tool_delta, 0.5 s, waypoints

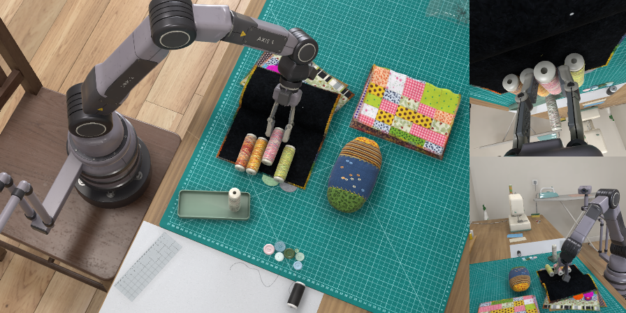R 91 1507 718, -18 81 -56, 93 -5 -37, 24. Camera 1550, 0 92 40, 100 0 0

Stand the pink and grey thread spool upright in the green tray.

R420471474475546547491
